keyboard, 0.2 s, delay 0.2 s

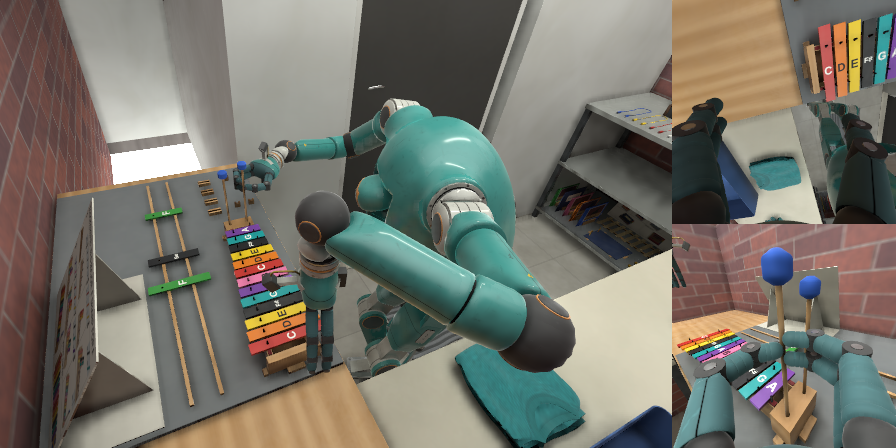R -207 645 886, -41 -1 -91, -91 0 41, 0, tips 0 -10 129, 12 7 130, -12 7 130. L 8 566 399, 0 100 0, -12 0 99, 126, tips 0 75 145, 12 -74 147, -12 -74 147. Base. Camera 1646, 5 65 76, 100 -8 0

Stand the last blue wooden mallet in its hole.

R> f4 s1
